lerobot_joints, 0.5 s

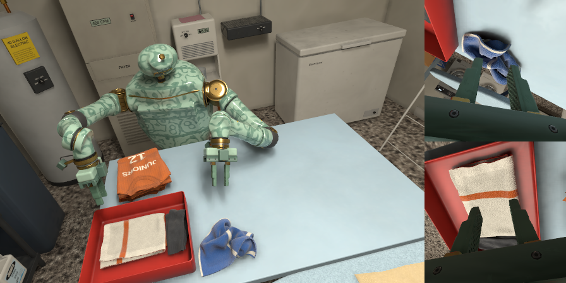R joints 121 14 -83 56 -128 113 80, 703 -107 974, 23 6 -97, -94 -25 -23, 36. L joints 66 46 -26 124 91 -126 -69, 599 272 919, 66 -4 -75, -28 91 -29, 33. Torso joints 154. Base. Camera 1241 381 1584, -79 -14 -60, -8 99 -12
{"right_j1.pos": 121.0, "right_j2.pos": 14.1, "right_j3.pos": -83.4, "right_j4.pos": 55.9, "right_j5.pos": -128.4, "right_j6.pos": 113.4, "right_j7.pos": 80.1, "right_grip.pos": 33, "left_j1.pos": 66.3, "left_j2.pos": 45.5, "left_j3.pos": -26.3, "left_j4.pos": 123.8, "left_j5.pos": 90.7, "left_j6.pos": -125.9, "left_j7.pos": -69.2, "left_grip.pos": 30, "t1.pos": 153.9, "forward.pos": 0.0, "left.pos": 0.0, "turn_left.pos": 0.0}

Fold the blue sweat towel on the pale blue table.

{"right_j1.pos": 121.1, "right_j2.pos": 14.0, "right_j3.pos": -83.5, "right_j4.pos": 56.0, "right_j5.pos": -128.5, "right_j6.pos": 113.4, "right_j7.pos": 80.1, "right_grip.pos": 33, "left_j1.pos": 53.1, "left_j2.pos": 45.3, "left_j3.pos": -19.0, "left_j4.pos": 123.3, "left_j5.pos": 74.0, "left_j6.pos": -108.5, "left_j7.pos": -102.2, "left_grip.pos": 30, "t1.pos": 153.7, "forward.pos": 0.1, "left.pos": 0.1, "turn_left.pos": 0.0}
